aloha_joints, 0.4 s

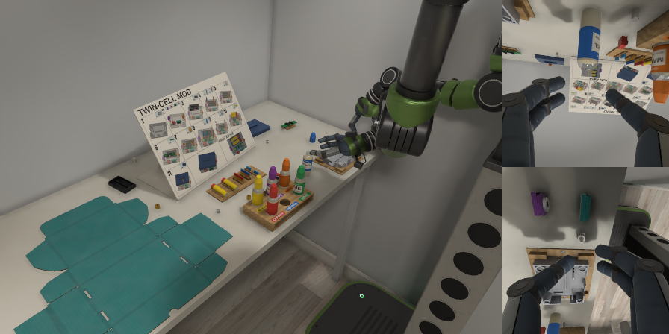R joints 18 -20 101 28 -55 144, 358 -254 889, -10 13 -99, -98 -19 8, 26, tips 0 -22 146, 12 20 146, -12 21 147. L joints -70 0 69 -59 -111 16, 386 2 943, 89 15 -42, -17 99 0, 50, tips 0 34 146, 12 -33 147, -12 -33 147. Torso joints 829. Base. Camera -121 891 1545, 55 -61 -57, -73 -69 3
[-1.222, 0.000, 1.199, -1.027, -1.936, 0.278, 0.40, 0.000, 0.034, 0.146, 0.012, -0.033, 0.147, -0.012, -0.033, 0.147, 0.314, -0.341, 1.757, 0.481, -0.957, 2.509, 0.20, 0.000, -0.022, 0.146, 0.012, 0.020, 0.146, -0.012, 0.021, 0.147, 0.829, 0.000, 0.000, 0.000]

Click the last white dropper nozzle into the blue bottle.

[-1.221, -0.001, 1.202, -1.027, -1.936, 0.276, 0.40, 0.000, 0.035, 0.146, 0.012, -0.033, 0.147, -0.012, -0.033, 0.147, 0.320, -0.335, 1.727, 0.475, -0.931, 2.504, 0.20, 0.000, -0.022, 0.146, 0.012, 0.021, 0.147, -0.012, 0.021, 0.147, 0.829, 0.000, 0.000, 0.000]
